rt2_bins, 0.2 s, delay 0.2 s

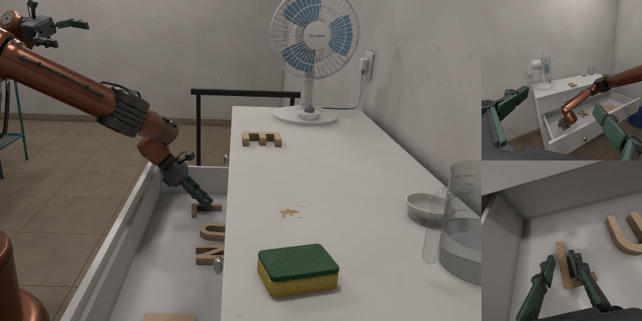R 721 -340 32, 50 -44 -74, -66 -75 0, 35. L 511 99 555, 35 -93 -7, -89 -31 -34, 138. Camera -146 -1332 678, 67 65 -35, 70 -71 3

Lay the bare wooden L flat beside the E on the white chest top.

0 128 127 128 128 128 128 242 128 128 128 128 128 128 0
